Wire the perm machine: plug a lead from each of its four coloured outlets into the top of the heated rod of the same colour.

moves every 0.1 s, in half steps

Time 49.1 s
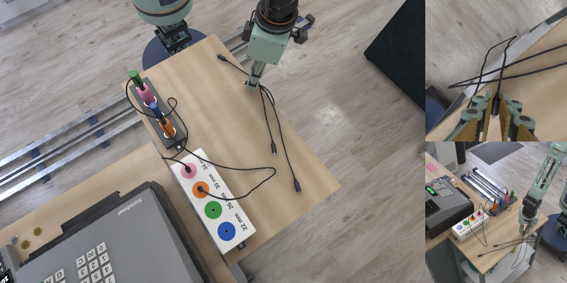C571 R523660356494600498470496405012e494476410

R484438454479536469500
R483442443478542468500
R484452436474544469500
R482460432471544472500
R483466430470544477500
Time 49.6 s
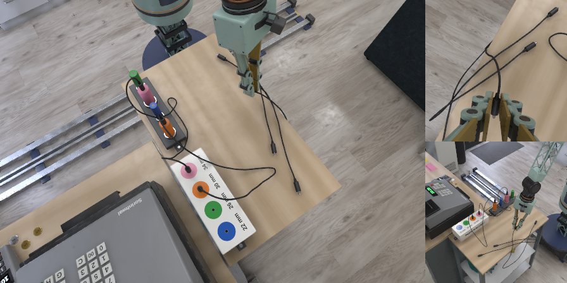C571 R519647341516596476436491423012e478465416

R483470428467544480500
R483478425465544486500
R480484425462544489500
R481486421460546495500
R484488420459546499500
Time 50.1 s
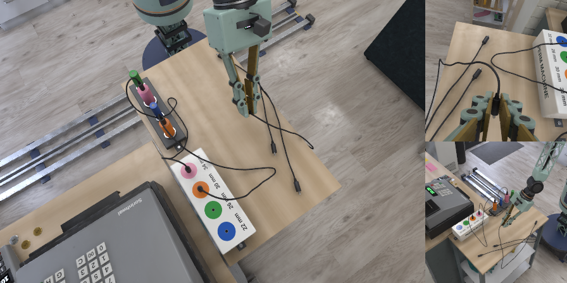C571 R515640321513582444411485457012e479465416

R485492422458546503500
R485494422458546506500
R488496421458546509500
R490498420458546512500
R488502421458546512500
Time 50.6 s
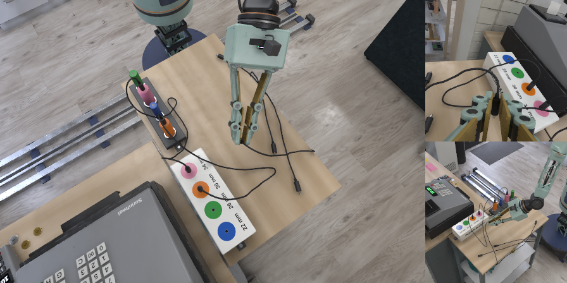C571 R511638303487562423403476497012e498480407

R488504421458546512500
R488506421458546512500
R487508423460546510500
R486510425459546507500
R483512428461546506500
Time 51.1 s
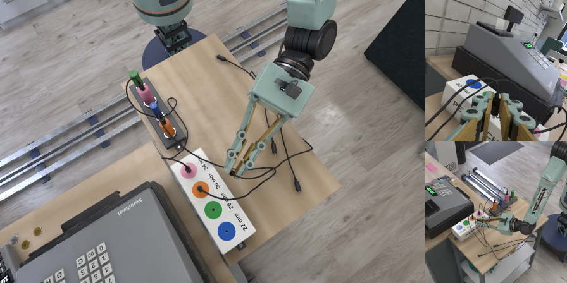C571 R506638283450534421414475544012e516509393

R479514429463544503500
R476516432466540500500
R475516439469534497500
R478516449474526496500
R479514461480518499500
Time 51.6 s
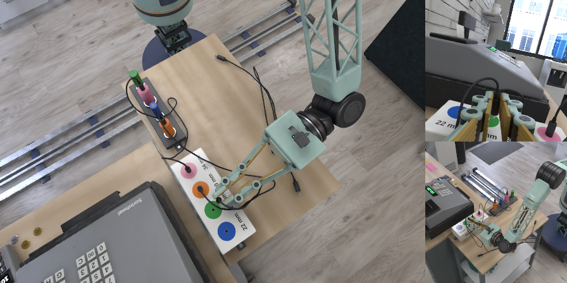C571 R499642265420516442441494581012e521540379

R479512472486512498500
R489510485
hold
hold
R501500498
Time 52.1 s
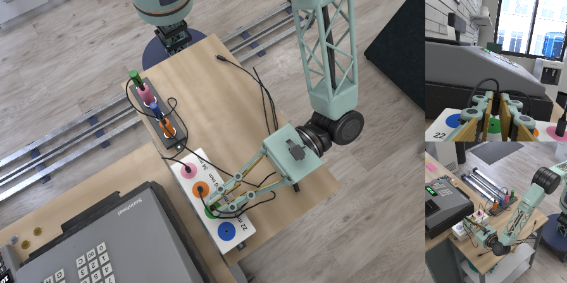C571 R496643261417513446445500584012e521547375

hold
hold
hold
R501510498
R500520497
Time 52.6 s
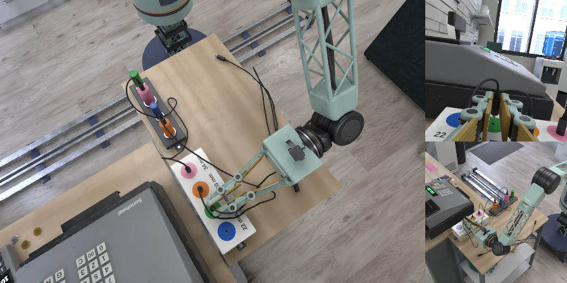C571 R496645261417513446445500584012e520548375

R498524499499500502500
R500520500
R502518501
R500522497
R501522498
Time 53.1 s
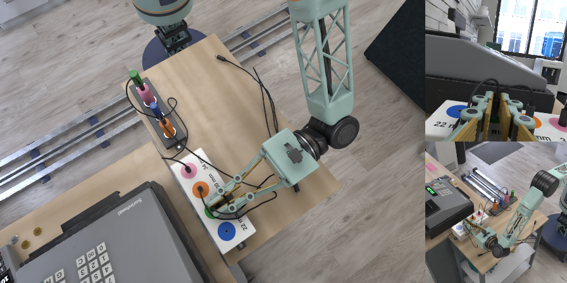C571 R496648261417512446446500584012e521553374

R500522497
R501516498
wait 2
R500508497
R500502497503500497514
R500500497
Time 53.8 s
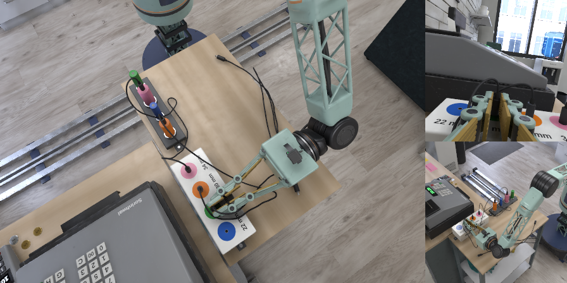C571 R496649261417512446446500584012e521554374

hold
R500500500
hold
hold
hold
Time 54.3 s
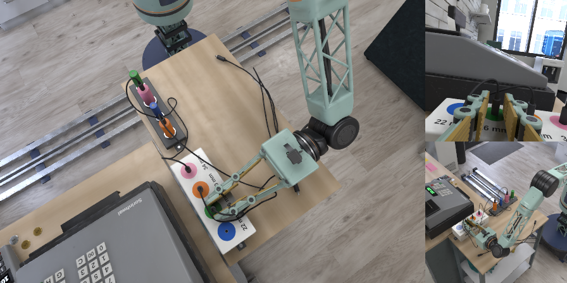C571 R496649261417513446446500584026e521553374

hold
R520496514502496501500
R540494527503492503500
R560488544513484506500
R563488546524476512500
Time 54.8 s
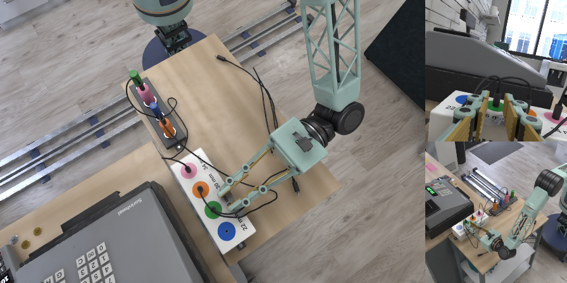C571 R505648267421513440439493579027e525548378

R559482548531468516500
R552488544537464516500
R540488539539462515500
R535488536541462517500
R532488530541462517500
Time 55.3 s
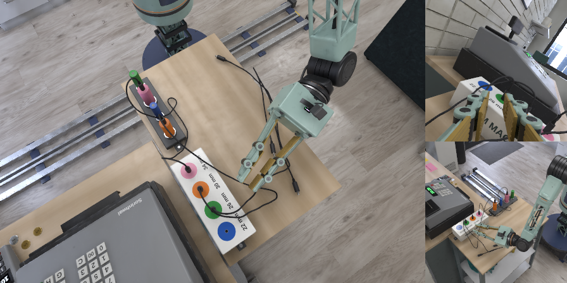C571 R517645278443524422421460546027e527526390

R531488529540460518500
R525488526538460517500
R523490525538458517500
R523490522538458517500
R521488521537456518500
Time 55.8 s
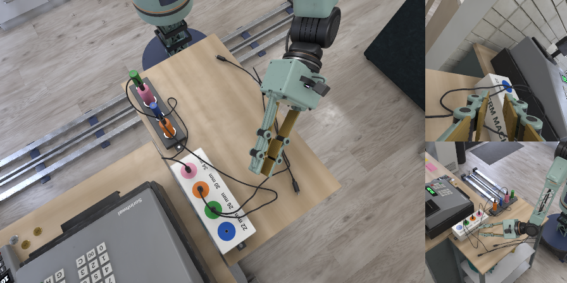C571 R524642285468542415421438499027e518504399

R519488521534456519500
R517490520533454517500
R518490518531452519500
R517490517531450519500
R518490516528450519500
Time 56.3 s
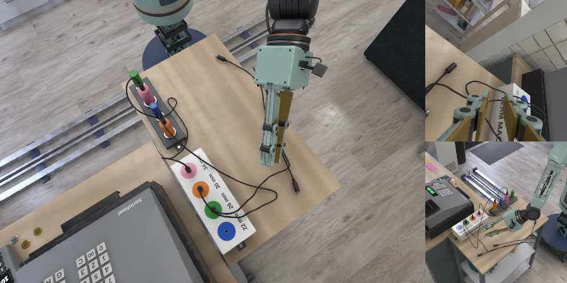C571 R529640291493560420444431454027e504487404

R517492514526448519500
R517492514523448520500
R515492513520448520500
R515492513519446521500
R514492512517446523500
